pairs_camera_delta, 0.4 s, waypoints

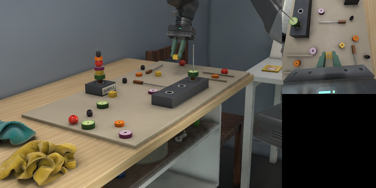R 146 -162 1657, -23 96 -14, -87 -14 48, 21. Base. Camera 461, -3 -95 -31

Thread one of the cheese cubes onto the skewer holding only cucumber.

position x=+16 y=-32 z=-92 rotation rx=+0.0 ry=+2.0 rz=+0.4 grip=-1 | base forward=+0 left=+0 turn_left=+0.0
